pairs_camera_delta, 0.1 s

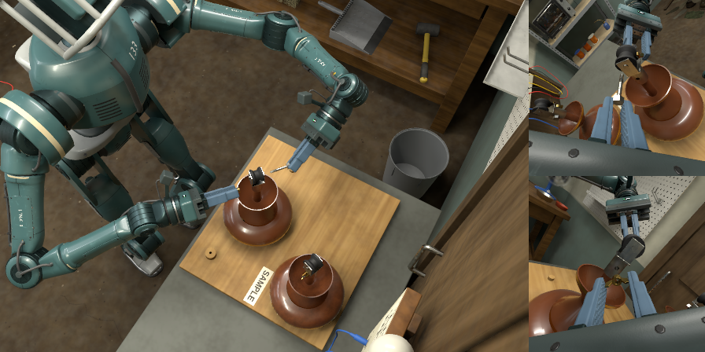R -75 37 1274, 94 -29 15, 21 19 -96, 30. L 66 -26 1251, -61 79 13, -18 -29 94, 12. Camera 1365, 0 -46 -89

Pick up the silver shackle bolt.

R: position x=+0 y=+0 z=+0 grip=-8 | L: position x=+4 y=+14 z=+38 rotation rx=-1.3 ry=-3.8 rz=+2.1 grip=-12
